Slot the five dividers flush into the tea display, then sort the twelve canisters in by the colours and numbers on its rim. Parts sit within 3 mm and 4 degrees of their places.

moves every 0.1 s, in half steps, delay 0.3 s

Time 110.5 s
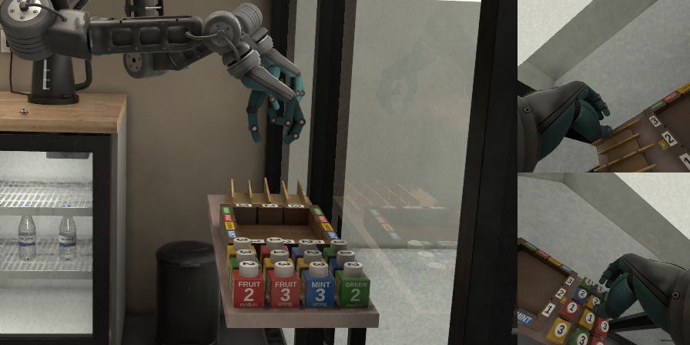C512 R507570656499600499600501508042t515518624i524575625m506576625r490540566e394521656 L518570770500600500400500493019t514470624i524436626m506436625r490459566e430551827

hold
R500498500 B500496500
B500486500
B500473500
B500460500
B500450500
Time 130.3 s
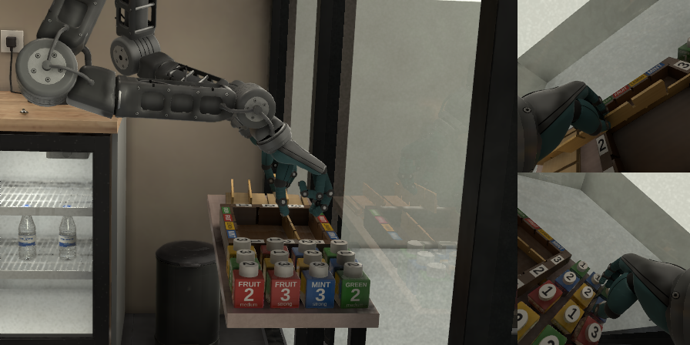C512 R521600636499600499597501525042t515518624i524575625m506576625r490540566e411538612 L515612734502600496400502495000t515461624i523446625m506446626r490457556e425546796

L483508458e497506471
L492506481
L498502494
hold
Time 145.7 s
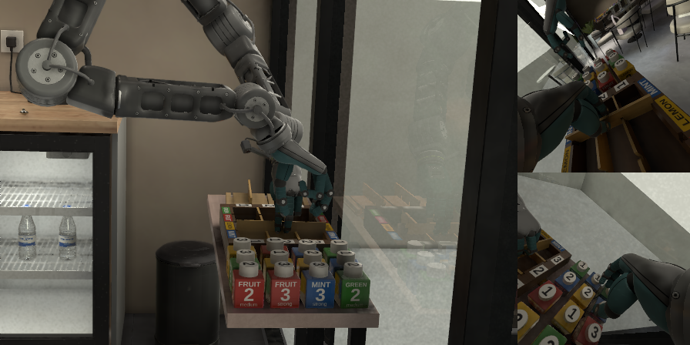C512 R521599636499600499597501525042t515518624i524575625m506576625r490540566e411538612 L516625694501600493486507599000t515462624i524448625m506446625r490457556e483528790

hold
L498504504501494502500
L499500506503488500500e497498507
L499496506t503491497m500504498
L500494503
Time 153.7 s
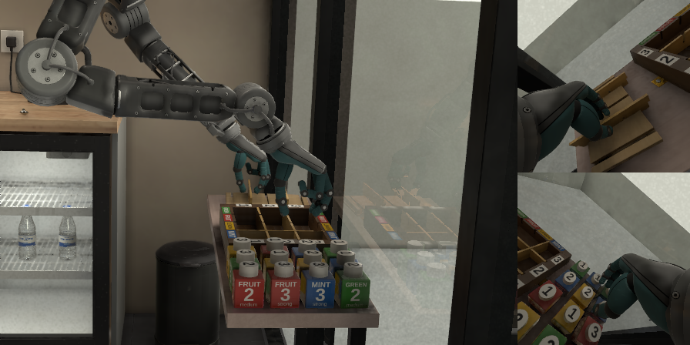C512 R521599636499600499597501525042t515518624i524575625m506576625r490540566e411537612 L500628788499600500400499498020t515471625i524436626m507436626r490460566e415524827

Lt500495500i500506500m500506500
Lt500494500i500506500m500506500
Lt500497499i500502499m499502499
Lt501493497i499503498m499503497r500500499
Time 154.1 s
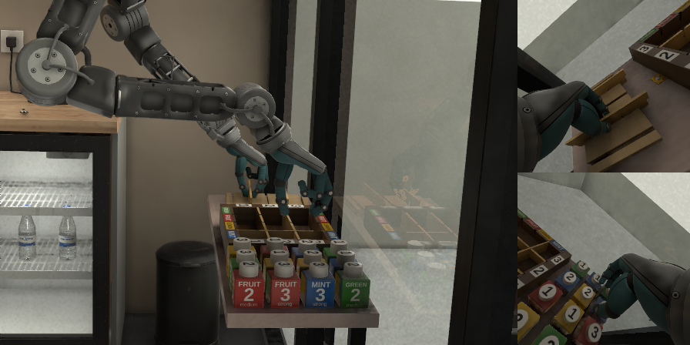C512 R521599636499600499597501525042t515518624i524575625m506576625r490540566e411537612 L500630788499600500400499498004t515463625i524444626m507444626r490460566e415525825

Lt501489496i499504498m499504497r500500497
L500498500
L500486500m500505498r500500497
L500472500500502500500i499505498r500500497
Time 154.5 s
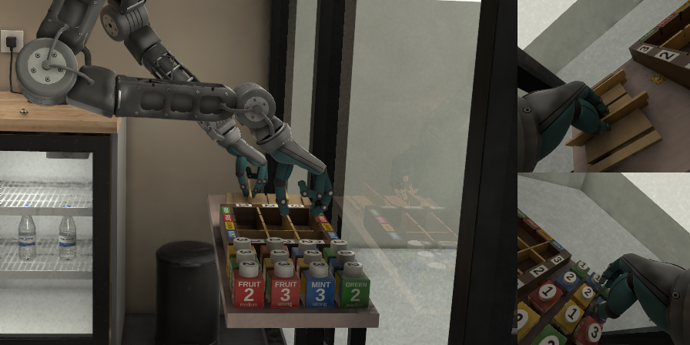C512 R521599636499600499597501525042t515518624i524575625m506576625r490540566e411537612 L500630788499600500400499498001t515462625i524446625m506446625r490460565e415525825

L500454497500504500500
L502442489500506500500r500500497
L505444469500516500500
L509456450499528498500r500499497
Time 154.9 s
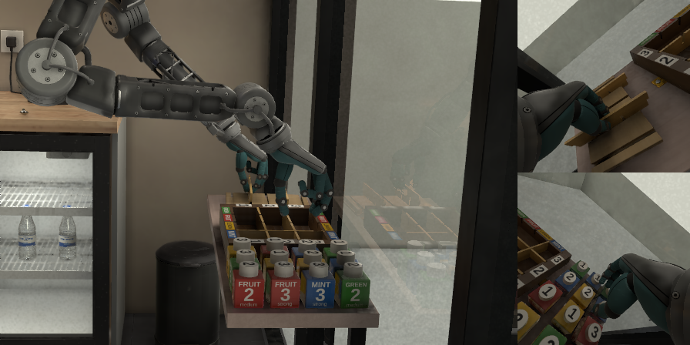C512 R521599636499600499597501525042t515518624i524575625m506576625r490540566e411537612 L500626788499600500400499499001t515461625i524446625m506446626r490460561e414523827

L513472438499536498500
L512488433500538500500
L514496432500538500500r500499498
L514500432497538500500
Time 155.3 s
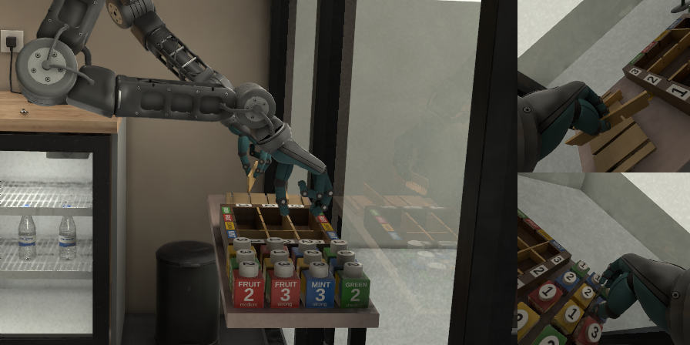C512 R521599636499600499597501525042t515518624i524575625m506576625r490540566e411537612 L502615780500600500401500514001t515461625i524446625m507446626r490459558e417517832

L512500433497538500500
L512500433499538498500
L512500433500538500500
L514500432498536501500
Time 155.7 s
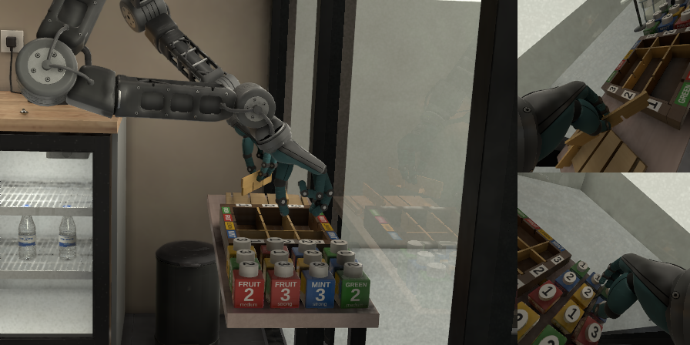C512 R521599636499600499597501525042t515518624i524575625m506576625r490540566e411537612 L504614765500600499409501542001t515461625i524446625m507446626r490458556e426519832

L514500432497536500500
L511500432499538498500
L512498433500538500500e577500481
L514498432500538500500
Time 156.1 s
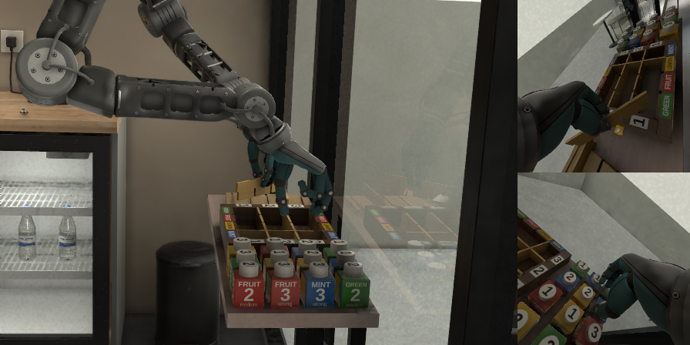C512 R521599636499600499597501525042t515518624i524575625m506576625r490540566e411537612 L507614750501600498425501566001t515461625i524446625m507446626r490458556e438522830

L514498432497538500500
L511500432498538501500
L512500433500538500500
L514500432499536498500
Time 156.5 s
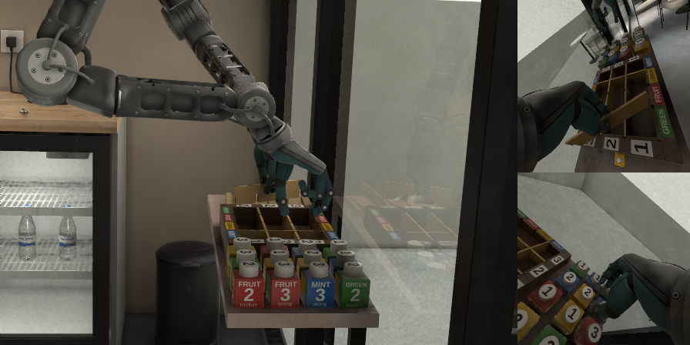C512 R521599636499600499597501525042t515518624i524575625m506576625r490540566e411537612 L510614735501600498447502585000t515461625i524446625m507446626r490458556e454523826

L511500432497536500500
L510502434498536501500
L511506446500530500500
L506508464500520500500
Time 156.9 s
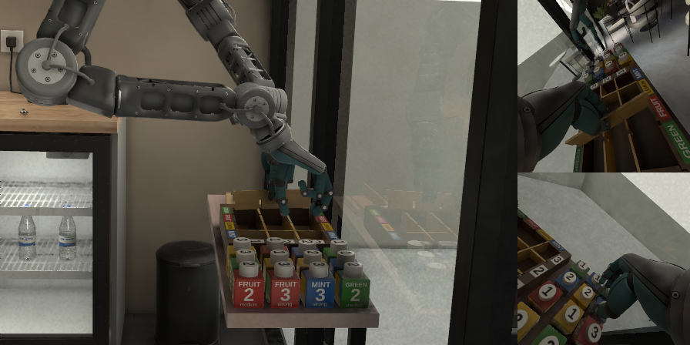C512 R521599636499600499597501525042t515518624i524575625m506576625r490540566e411537612 L512614721501600497473503596000t515461625i524446625m507446626r490458556e470522817

L500506483500510500500
hold
L500500500
hold
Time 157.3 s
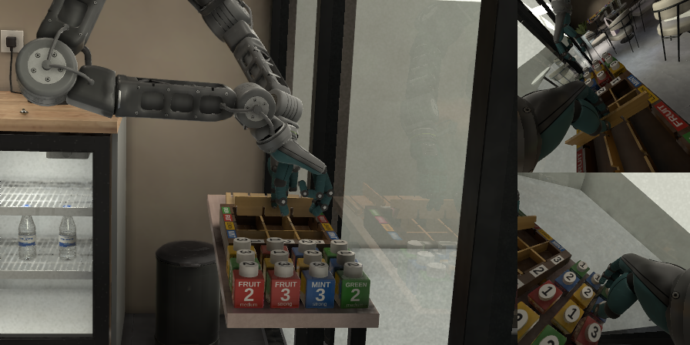C512 R521599636499600499597501525042t515518624i524575625m506576625r490540566e411537612 L514615711500600497492503600000t515461625i524446625m507446626r490458556e481521806

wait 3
L500504500500498500500
L500510500500496500500
L500512500500496500500
L500512500
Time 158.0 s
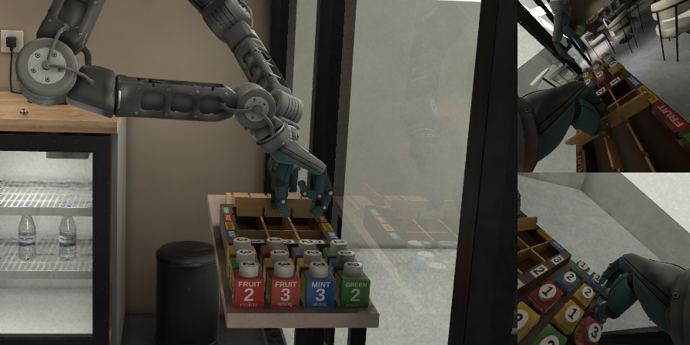C512 R521599636499600499597501525042t515518624i524575625m506576625r490540566e411537612 L514616711500600497493503600000t515461625i524446625m507446626r490458556e482521805

L500514500
L500516500
L500518500
L500520500e503504491
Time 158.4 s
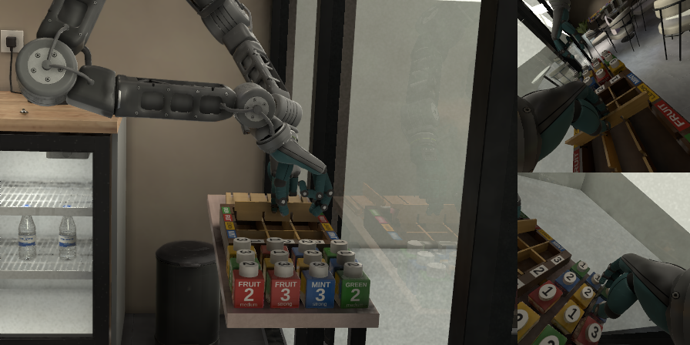C512 R521599636499600499597501525042t515518624i524575625m506576625r490540566e411537612 L514618711501600497491503600000t515461625i524446625m507446626r490458556e481522805

L500520500e503504491
L500518500e500506490
L500518500
L500516500
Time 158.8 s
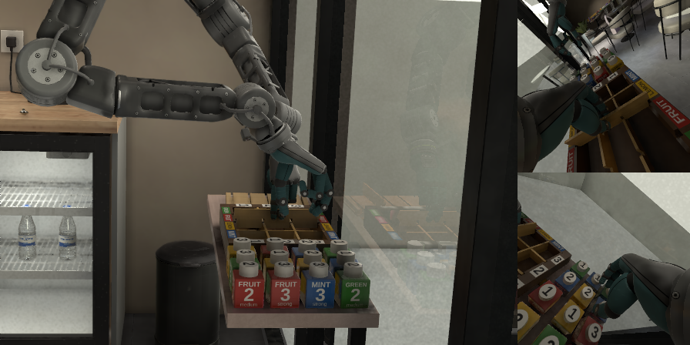C512 R521599636499600499597501525042t515518624i524575625m506576625r490540566e411538612 L514622711500600497491503600000t515461625i524446625m507446626r490458556e481524803

hold
hold
hold
hold
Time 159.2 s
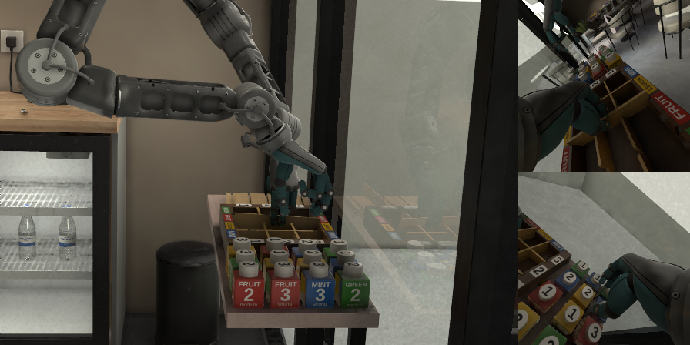C512 R521599636499600499597501525042t515518624i524575625m506576625r490540566e411537612 L514626711501600497491503600000t515461625i524446625m507446626r490458556e481525801

hold
L497506500503500493500t503483493i498508497m499508496r500499501
L497512500504498488500t504474488i497512495m499513493
L497516500t504472487i496513494m499514492
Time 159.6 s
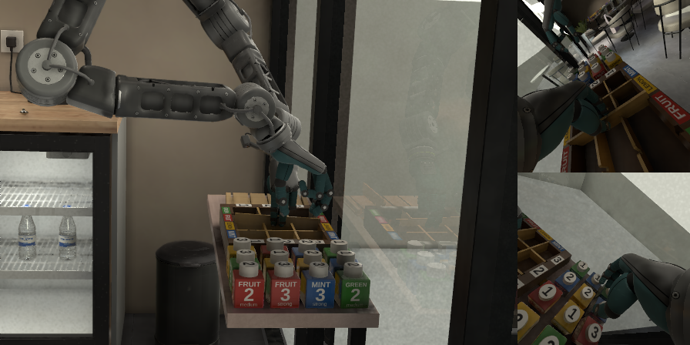C512 R521599636499600499597501525042t515518624i524575625m506576625r490540566e411537612 L514626711501600497491503600000t515461625i524446625m507446626r490458556e481525800

L497518500500500497500i496514494
L497516500m496513493r500500499
L497514500i498513494
L500508500
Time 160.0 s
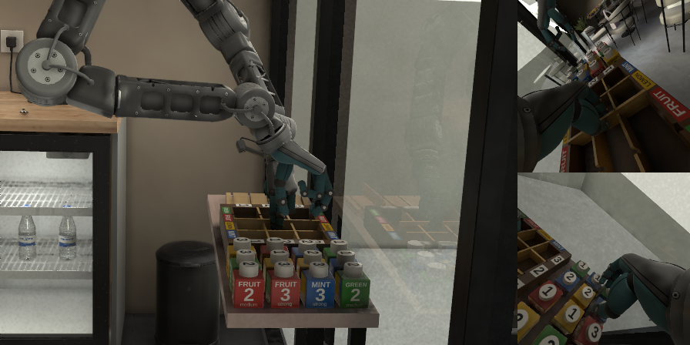C512 R521599636499600499597501525042t515518624i524575625m506576625r490540566e411537612 L514628711506600499490502599000t515460624i523446625m509446625r490457557e480526800

hold
hold
hold
L498504501t502485495i499506498m499507497
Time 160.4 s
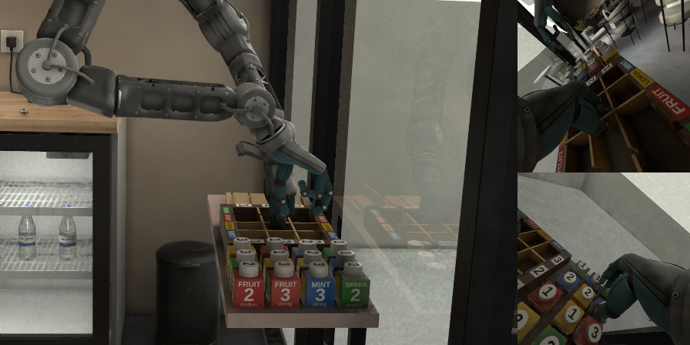C512 R521599636499600499597501525042t515518624i524575625m506576625r490540566e411537612 L514630710506600499490502600000t515460624i523447625m507446625r490457556e480527799

L498502501t500501500i500501500m500501500
Lt500502500i500498500m500498500
Lt500504500i500496500m500496500
Lt500508500i501490500m500489500r500501502
Lt501508500i500490500m499490500r500502506
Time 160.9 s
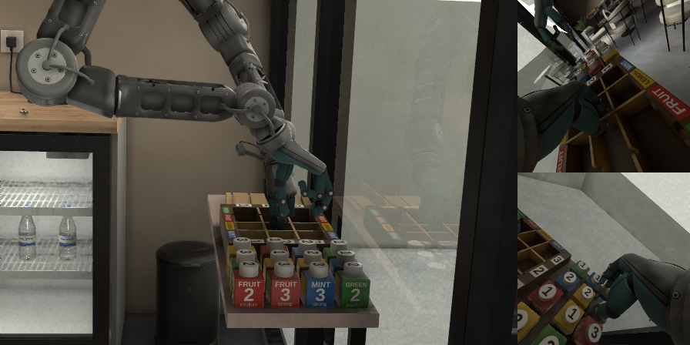C512 R521599636499600499597501525042t515518624i524575625m506576625r490540566e411538612 L514630710506600499490502600000t514462624i523446625m508446626r490457556e480527799

L503498500t501505500i500494500m499494500r500503507
Lm499499500r500502506
L500490500r500500504
L500474500r500500503
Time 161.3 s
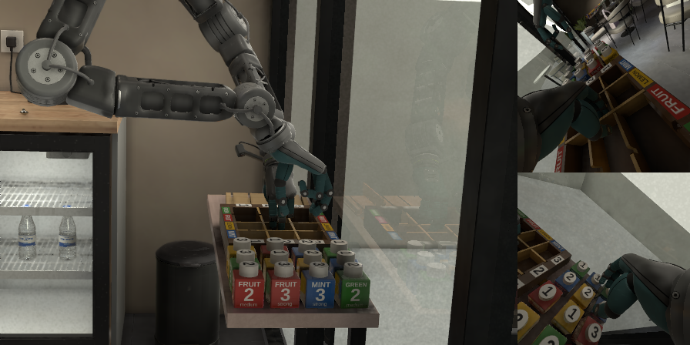C512 R521599636499600499597501525042t515518624i524575625m506576625r490540566e411538612 L514630710506600499490502600019t515470624i523436625m507435625r490459560e480527799

L503460508500496500500
L504452519500488500500r500500501
L502460538500480500500
L504478555500472500500
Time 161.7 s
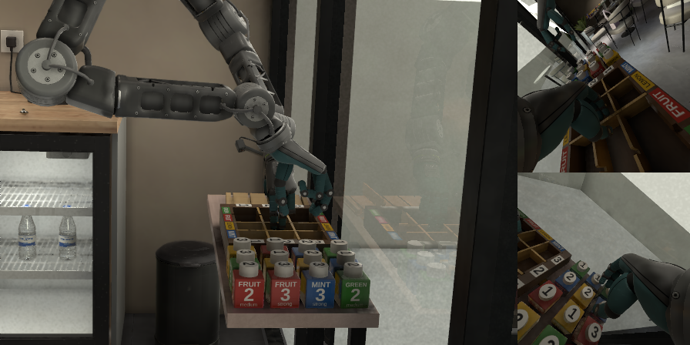C512 R521599636499600499597501525042t515518624i524575625m506576625r490540566e411537612 L514628710506600499490502600020t515471624i523436625m506435625r490460565e480526801

L506492564500466503500
L507498566500464503500
L507500566498464501500
L507500566498464501500
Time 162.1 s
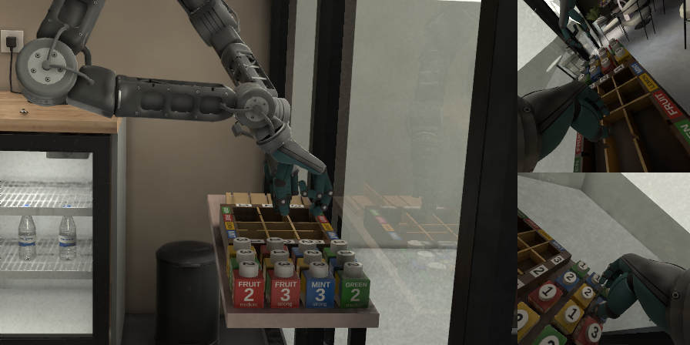C512 R521599636499600499597501525042t515518624i524575625m506576625r490540566e411537611 L515619720506600500473502596020t515471624i523436625m506435625r490460566e473525811

L508502568500464500500
L510502566500464500500
L507500566498464501500
L507500566501466502500
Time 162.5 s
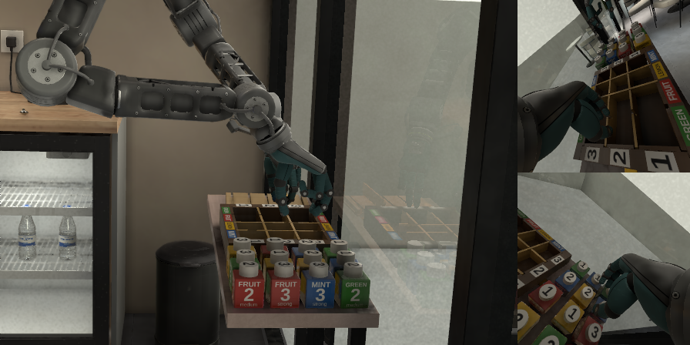C512 R521599636499600499597501525042t515518624i524575625m506576625r490540566e411537611 L517619734504600500447502585020t515471624i523436625m506435625r490460566e460526819

L507502566501466502500
L509500565498464501500
L507500566498464501500
L507500566500464500500
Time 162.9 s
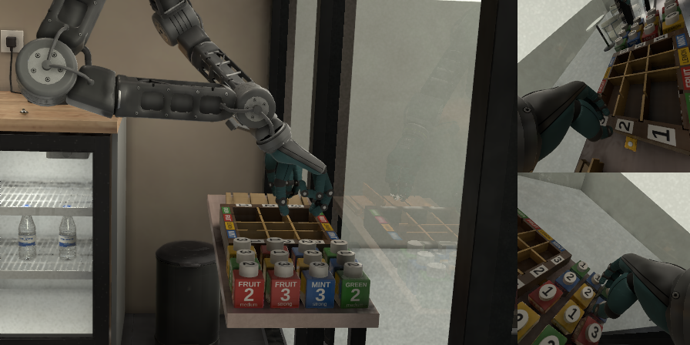C512 R521599636499600499597501525042t515518624i524575625m506576625r490540566e411537611 L518619749503600501427501568020t515471624i523436625m506435625r490460566e448526824

L509500565501464502500
L507502563501464502500
L507500566500464500500e473498504
L507500566498464501500e476496504
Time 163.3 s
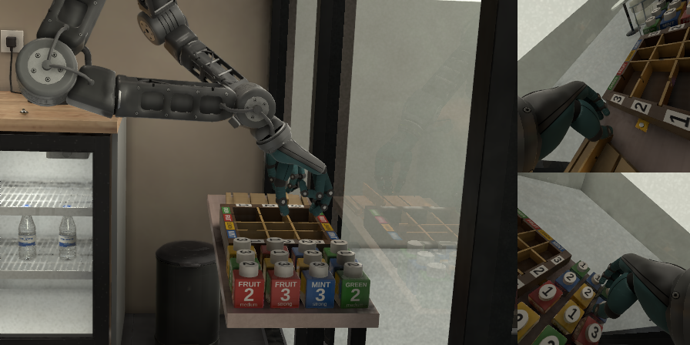C512 R521599636499600499597501525042t515518624i524575625m506576625r490540566e411537611 L520619763502600501411501545020t515471624i523436625m506435625r490460566e439526826

L508502568498466501500
L506504564501466502500
L506508554501470502500
L506516537500478500500
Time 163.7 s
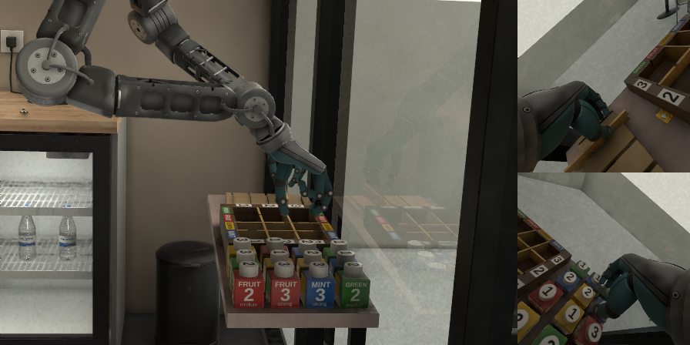C512 R521599636499600499597501525042t515518624i524575625m506576625r490540566e411537611 L522619778500600500402500519020t515471624i523436625m506435625r490460566e432526827

L504516519500488500500
L500508507
hold
hold
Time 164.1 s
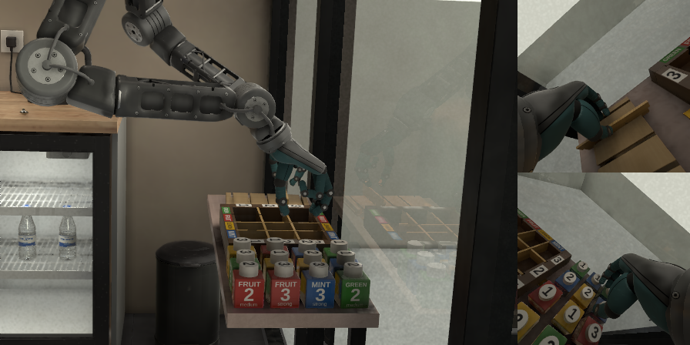C512 R521599636499600499597501525042t515518624i524575625m506576625r490540566e411537612 L523622788499600500400499500020t515471624i523436625m506435625r490460566e429527825

hold
hold
L500514500
L501530502
L500536500
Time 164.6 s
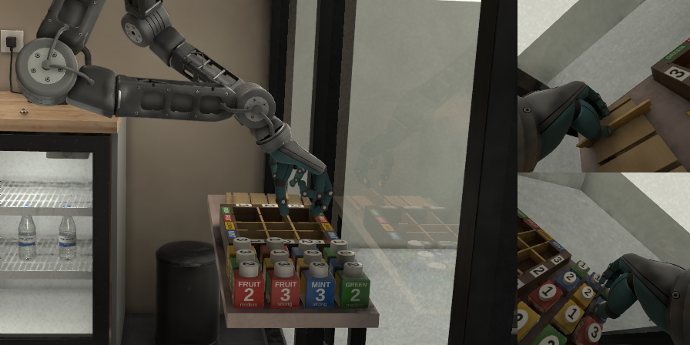C512 R521599636499600499597501525042t515518624i524575625m506576625r490540566e411537612 L523622789499600500400499499020t515471624i523436625m506435625r490460566e429528825

L500532500t500495500i500504500m500505500
L500522500
Lt500495500i500504500m500505500
L500502500t500495500i500504500m500505500
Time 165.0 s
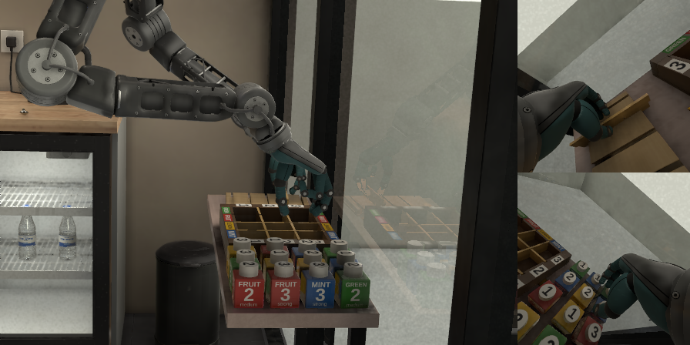C512 R521599636499600499597501525042t515518624i524575625m506576625r490540566e411537612 L523628789499600500400499499020t515471624i523436625m506436625r490460566e429530822

Lt500496500i500504500m500505500
Lt500495500i500504500m500506500
Lt500495500i500505500m500506500
Lt499500500i500505500m500501500
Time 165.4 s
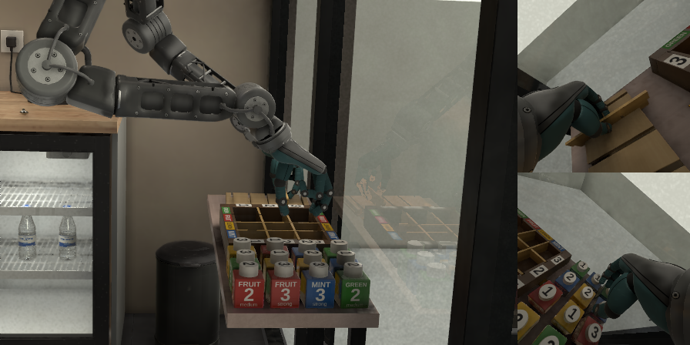C512 R521599636499600499597501525042t515518624i524575625m506576625r490540566e411537612 L523630789499600500400499499007t515464625i523441625m506443626r490460566e430532821

Li500505500m500500499
L500498500t500492498i500501499m500504498
L500486500t501487496i499502498m499506497r500500497
L500472500t501486496m499506498
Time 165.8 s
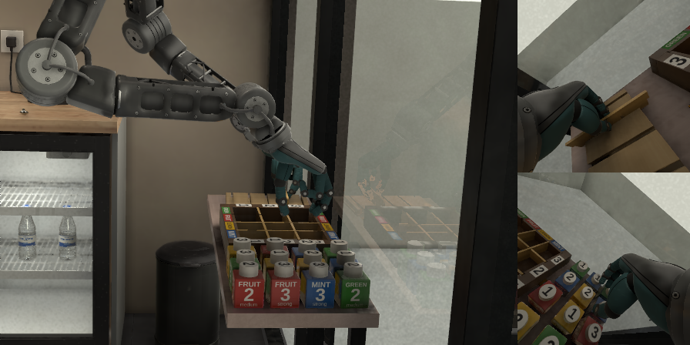C512 R521599636499600499597501525042t515518624i524575625m506576625r490540566e411537612 L523630789499600500400499499002t515463625i524446626m507446627r490460566e430532821

L500454497500502500500t501488496i499504498m499507497r500500497
L499442491500506500500r500500497
L497444475499518498500
L493456459499528498500r500500497
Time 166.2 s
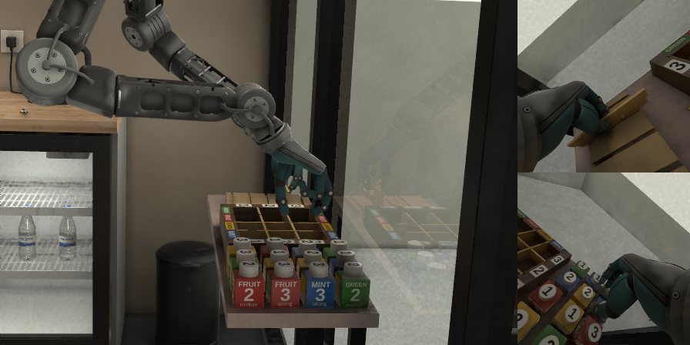C512 R521599636499600499597501525042t515518624i524575625m506576625r490540566e411537612 L523626789499600500400499499000t515461625i524445625m506446626r490460563e429530822

L493472449500534500500
L491486445500538500500r500499497
L492494447499538498500
L492500447497538500500
